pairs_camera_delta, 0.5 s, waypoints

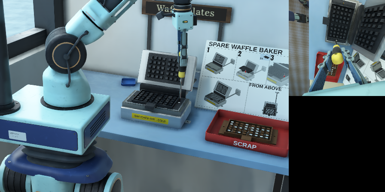R 143 -140 1521, 4 92 39, -12 -39 92, 31. Base. Camera 713, 4 -92 -39

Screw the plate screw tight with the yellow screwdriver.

position x=-1 y=+8 z=+3 rotation rx=-0.1 ry=-0.9 rz=-0.4 grip=-10 | base forward=+0 left=+0 turn_left=+0.0
